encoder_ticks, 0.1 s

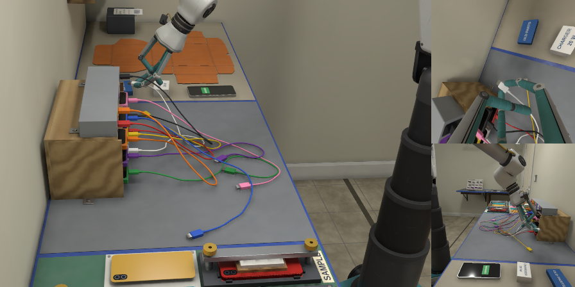R joints 79 80 -102 96 -130 48 68, 550 -562 965, 49 -30 -82, -70 43 -58, 39, tips 0 53 154, 13 2 198, -12 2 198. Torso joints 518. Base. Camera 1068 762 1596, -44 -74 -50, -87 48 5
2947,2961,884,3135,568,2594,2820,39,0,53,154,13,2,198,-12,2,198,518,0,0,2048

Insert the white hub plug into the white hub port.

2975,3028,906,3219,616,2594,2696,24,0,53,154,-4,1,193,4,1,192,518,0,0,2048
